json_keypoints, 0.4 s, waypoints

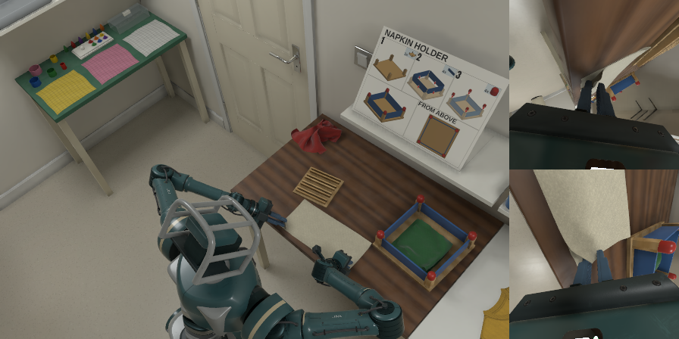R 439 -170 784, 64 2 -77, 77 3 64, 12. L 406 134 786, 49 -68 -55, 77 4 64, 11. Base. Camera -168 -657 2369, 33 53 -78, 73 -67 -14
{"right": {"points": [362.6, -171.7, 876.3, 427.1, -170.1, 773.8, 451.5, -169.0, 794.2]}, "left": {"points": [347.7, 215.5, 850.9, 418.0, 134.3, 795.3, 394.5, 133.1, 775.7]}, "base": [0.0, 0.0, 0.000]}

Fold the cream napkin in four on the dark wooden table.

{"right": {"points": [365.6, -171.7, 880.5, 427.5, -170.2, 775.9, 457.4, -168.9, 800.8]}, "left": {"points": [351.5, 216.5, 854.5, 425.2, 135.4, 801.7, 395.1, 134.0, 776.5]}, "base": [0.1, 0.0, 0.000]}
